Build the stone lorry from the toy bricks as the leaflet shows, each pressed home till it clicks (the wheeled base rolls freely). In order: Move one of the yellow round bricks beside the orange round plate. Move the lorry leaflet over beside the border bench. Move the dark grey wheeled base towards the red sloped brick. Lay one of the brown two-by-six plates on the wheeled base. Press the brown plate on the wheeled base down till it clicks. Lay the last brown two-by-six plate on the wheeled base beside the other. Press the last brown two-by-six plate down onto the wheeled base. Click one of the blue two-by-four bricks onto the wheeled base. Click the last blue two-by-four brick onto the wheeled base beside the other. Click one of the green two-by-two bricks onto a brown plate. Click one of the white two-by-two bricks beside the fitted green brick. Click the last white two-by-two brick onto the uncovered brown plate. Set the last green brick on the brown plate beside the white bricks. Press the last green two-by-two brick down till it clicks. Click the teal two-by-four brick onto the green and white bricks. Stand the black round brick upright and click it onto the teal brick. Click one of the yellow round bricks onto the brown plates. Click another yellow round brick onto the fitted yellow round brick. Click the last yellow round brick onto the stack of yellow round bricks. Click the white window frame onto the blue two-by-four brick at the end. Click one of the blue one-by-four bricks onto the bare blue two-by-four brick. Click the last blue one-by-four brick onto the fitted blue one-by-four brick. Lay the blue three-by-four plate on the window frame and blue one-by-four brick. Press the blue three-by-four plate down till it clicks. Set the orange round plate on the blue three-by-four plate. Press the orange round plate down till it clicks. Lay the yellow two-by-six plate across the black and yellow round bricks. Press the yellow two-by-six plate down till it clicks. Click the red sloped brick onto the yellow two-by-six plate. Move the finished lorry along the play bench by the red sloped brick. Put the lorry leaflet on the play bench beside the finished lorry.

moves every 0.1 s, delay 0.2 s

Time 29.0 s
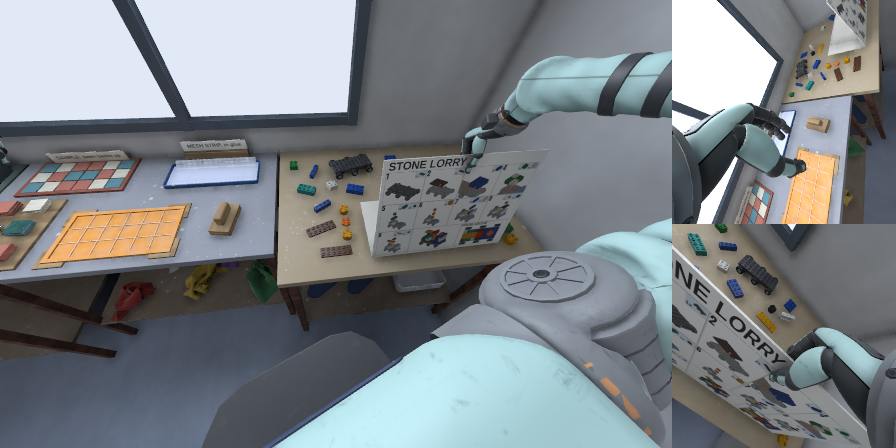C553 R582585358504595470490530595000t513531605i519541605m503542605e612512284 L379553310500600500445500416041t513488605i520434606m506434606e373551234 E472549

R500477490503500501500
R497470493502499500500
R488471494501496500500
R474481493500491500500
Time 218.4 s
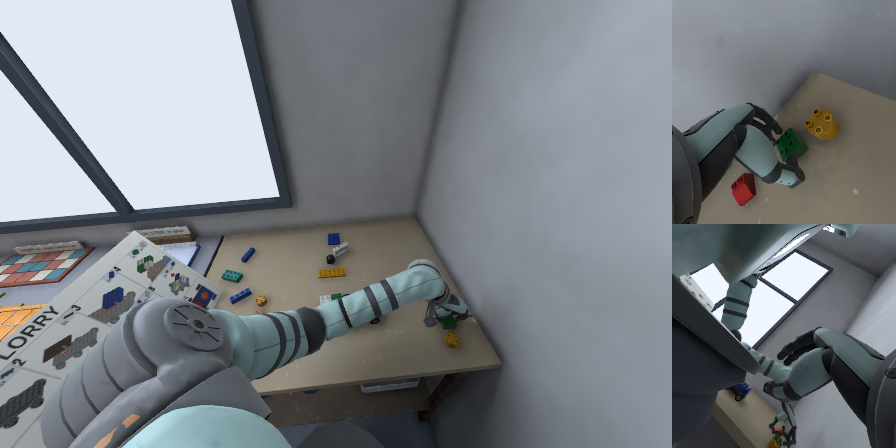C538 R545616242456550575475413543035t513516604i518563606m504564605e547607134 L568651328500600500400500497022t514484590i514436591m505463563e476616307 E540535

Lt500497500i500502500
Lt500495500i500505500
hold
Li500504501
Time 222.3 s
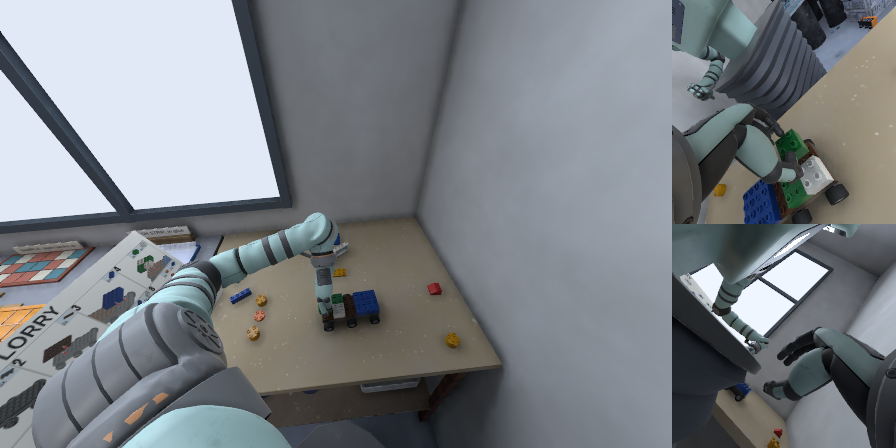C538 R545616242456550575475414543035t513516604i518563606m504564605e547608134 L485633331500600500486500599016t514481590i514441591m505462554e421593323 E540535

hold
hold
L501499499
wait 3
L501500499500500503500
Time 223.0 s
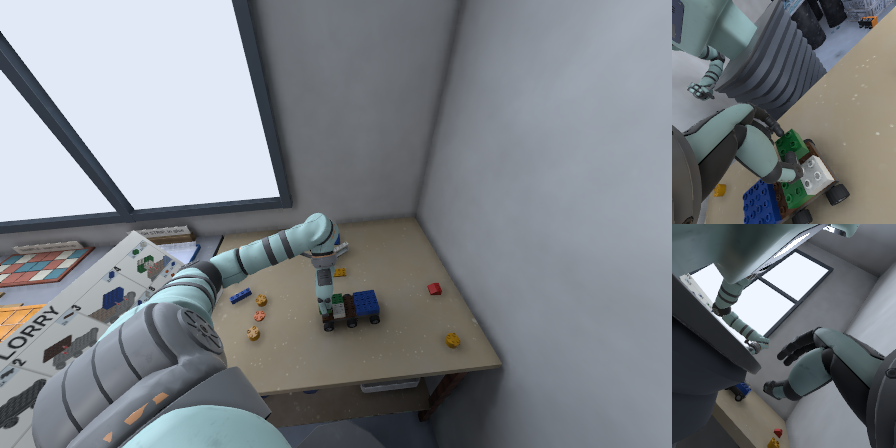C538 R545616242456550575475414543035t513516604i518563606m504564605e547608134 L485634331500600499486500599016t514481590i514441591m505462554e421594323 E540535

L503501499499500506500
L503502499499500507500
L502501499499500507500
L501500499
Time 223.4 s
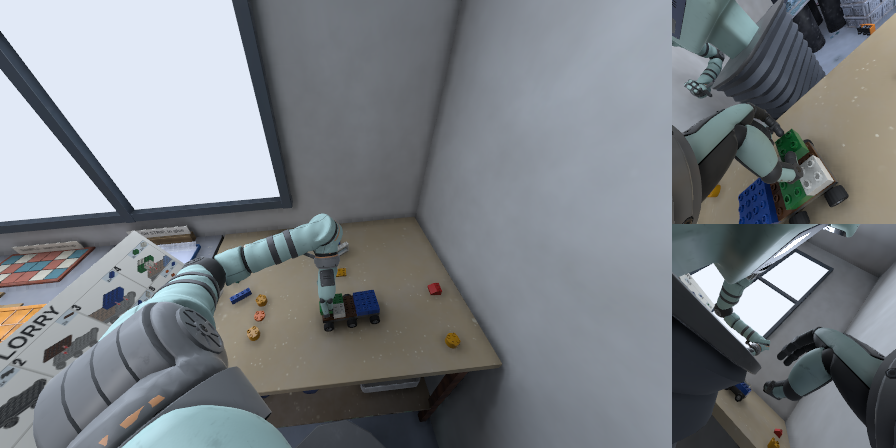C538 R545616242456550575475414543035t513516604i518563606m504564605e547608134 L486634331494600499486501599016t514481590i514441591m505462554e423593325 E540535

hold
hold
hold
hold
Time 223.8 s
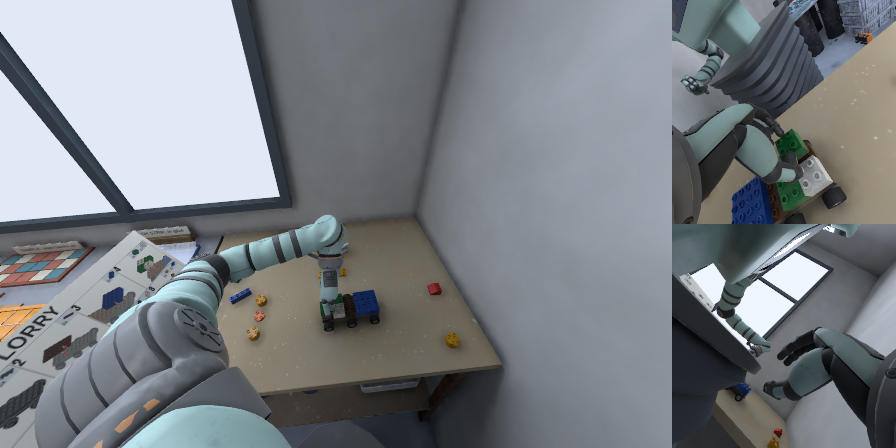C538 R545616242456550575475414543035t513516604i518563606m504564605e547607133 L486635331489599498486501599016t514481590i514441591m505462554e425592326 E540535

hold
L499500499500499501500
L499504499
L499507499
L500507500
L502506501
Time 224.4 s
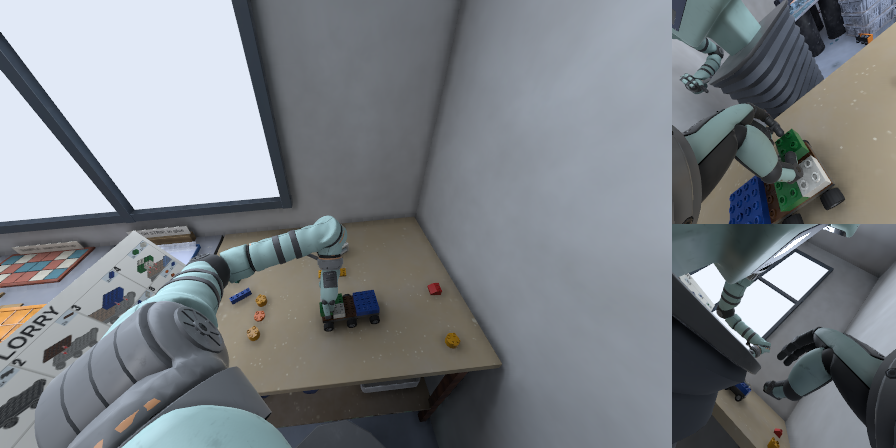C538 R545616242456550575475414543035t513516604i518563606m504564605e547608134 L486636331488599498485501599016t514481591i514441591m505462554e425592326 E540535

L502504501
L500502500
Le501505497
L500499499
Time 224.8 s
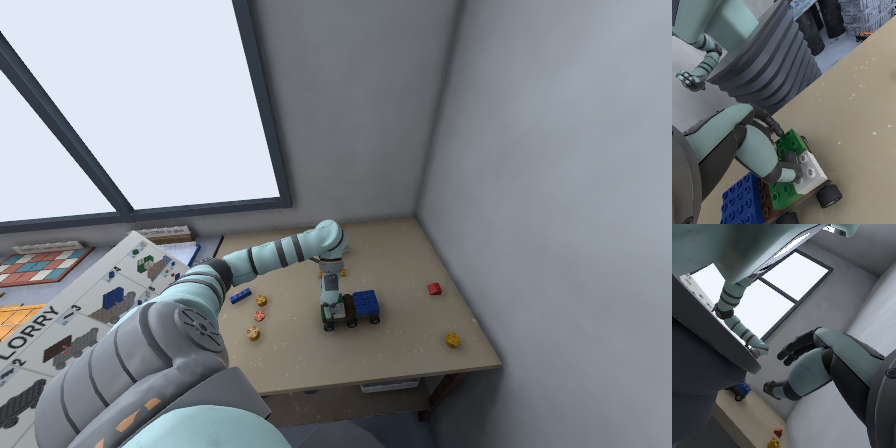C538 R545616242456550575475414543035t513516604i518563606m504564605e547607134 L486640332488599497485501599016t514481590i514441591m505462554e426594325 E540535

hold
hold
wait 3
Lt500499500i500502499
Lt500501500i500501500
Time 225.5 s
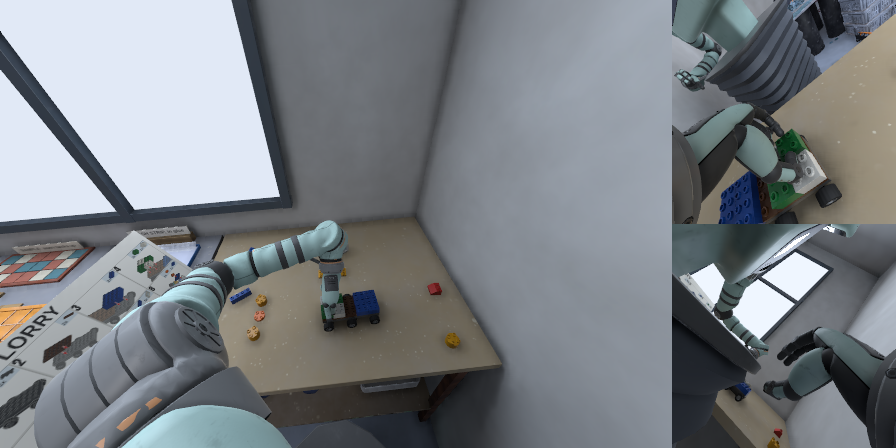C538 R545616242456550575475414543035t513516604i518563606m504564605e547608134 L486640332488599498485501599016t514481590i514441591m505462554e426596325 E540535

Li500499500
Lt500502500i500498500
Lt500503500i500496500m500500501
Lt500502500m500501504
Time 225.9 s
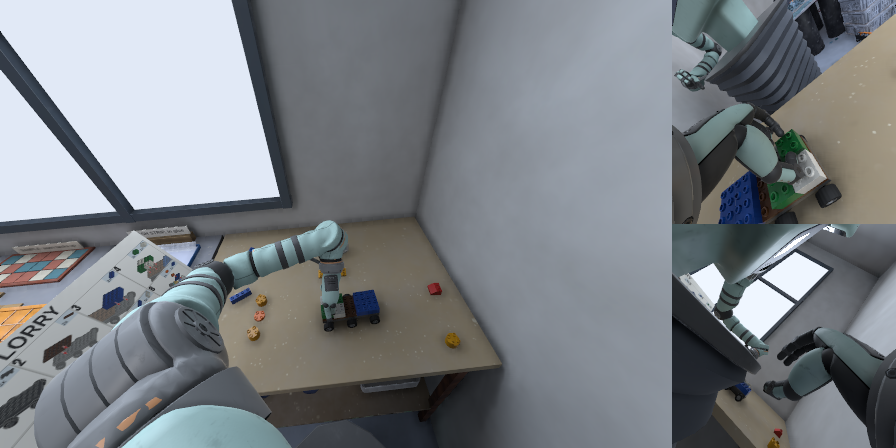C538 R545616242456550575475414543035t513516604i518563606m504564605e547608134 L486640332488599498485501599017t514481591i514441591m505462554e426596325 E540535

Lm500500505
Lm500500505
Lm500501504
Lm500501503
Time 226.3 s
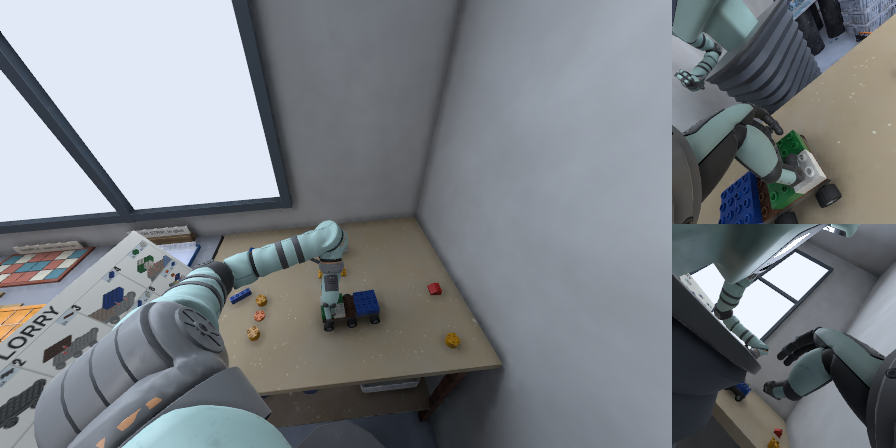C538 R545616242456550575475414543035t513516604i518563606m504564605e547608134 L486640332488599498485501599021t514484591i514438591m505463557e426596325 E540535

hold
Lm500500501
L500497500
L500493500
L500490500497500498500
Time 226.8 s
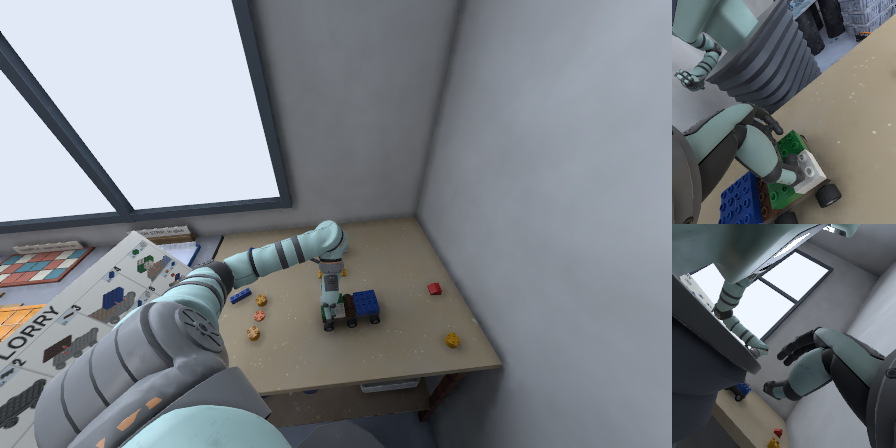C538 R545616242456550575475414543035t513516604i518563606m504564605e547608134 L486640332488599498485501599020t514484591i514437591m505464562e426596325 E540535

L499490501491500494500
L499490503488500492500
L500491503487500492500
L500492502488500493500
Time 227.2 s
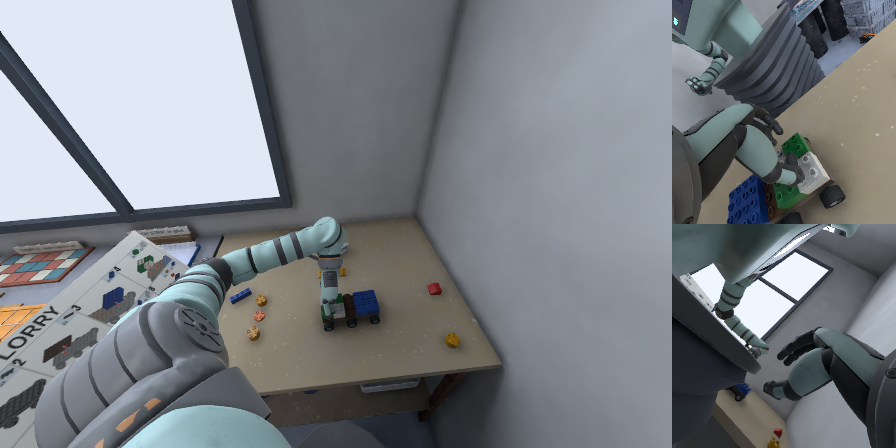C538 R545616242456550575475414543035t513516604i518563606m504564605e547608134 L486637332492599491485508599020t514484591i514437591m505464562e426594326 E540535

L500494501492500495500
L500496500495500497500
hold
hold
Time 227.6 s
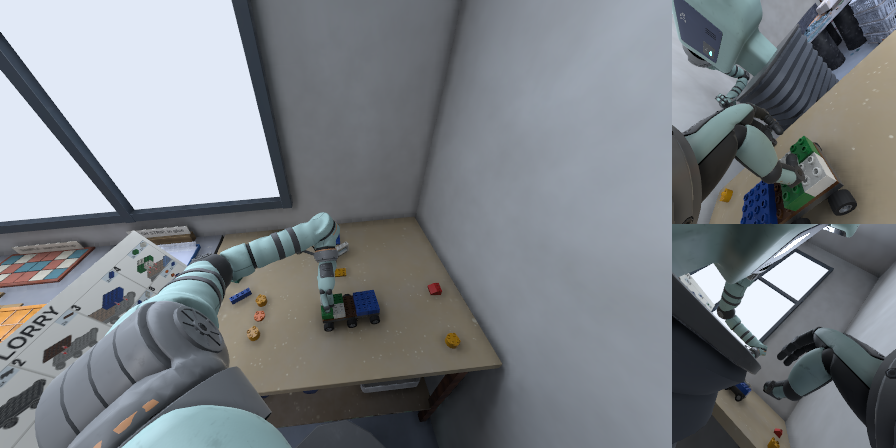C539 R545616242456550575475414543035t513516604i518563606m504564605e547608133 L487634333503597475487525596020t514484591i514437591m505464562e426592327 E540535

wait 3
L499499499
hold
hold
L500498499
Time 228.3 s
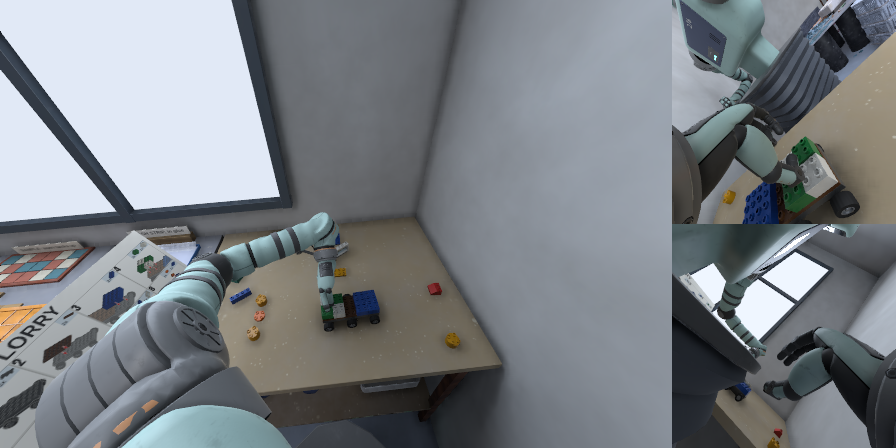C538 R545616242456550575475414543035t513516604i518563606m504564605e547608133 L486634333504596473487528595020t514484591i514437591m505464562e426592327 E540535

hold
Lt503498501i499498502m500500501
Lt522487503i499484506m500501513
Lt538470497i502464504m498476538
Lt539454484i504451491m498432537
Lt520447473i506462487m499414513
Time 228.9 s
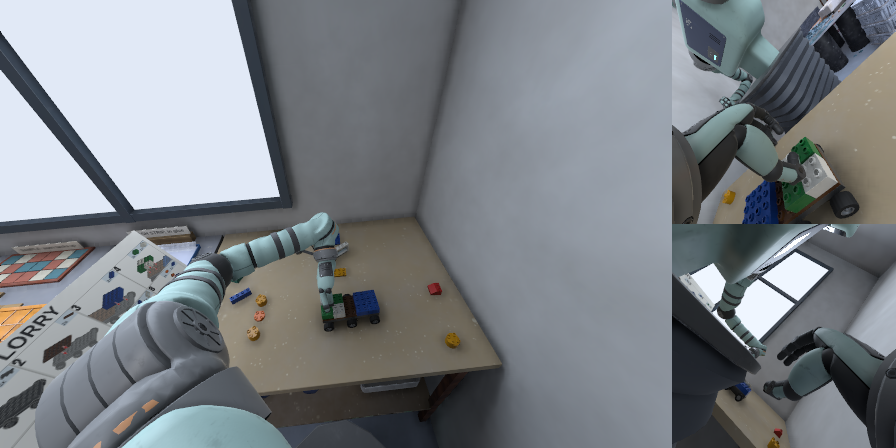C538 R545616242456550575475414543035t513516604i518563606m504564605e547608133 L486634333504596473487528595019t520481592i513433594m505464565e426592327 E540535

Lt498454472i507481489m501433490
Li506493494
Lt490488493i502500500m500493494
Lt495504504i496518514m499518510
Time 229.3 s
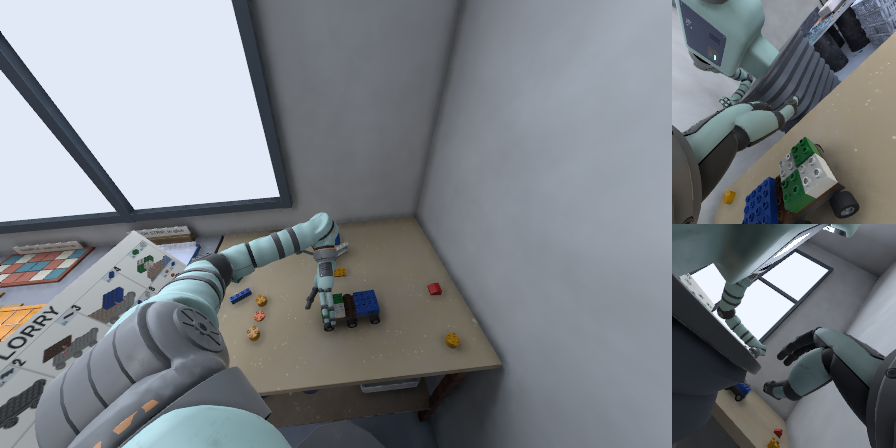C538 R545616242456550575475414543035t513516604i518563606m504564605e547608133 L486634333504596473487528595029t559426570i519384586m503384597e426592327 E540535

Lt494518510i492545523m499557512
Lt487530511i494566518m501580484
Lt477537503i498559506m502565462
Lt477532496i500538498m502531461
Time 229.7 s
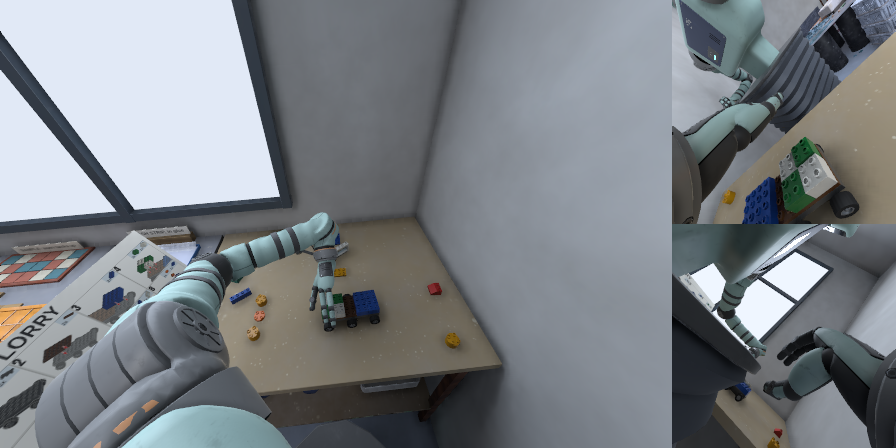C538 R545616242456550575475414543035t513516604i518563606m504564605e547608133 L486634333504596473487528595007t547420569i517400599m503399603e426592327 E540535

Lt483522496i500515497
Lt491510497i500506498m500501493
Lt495503497i500502499
L500500499t497501498
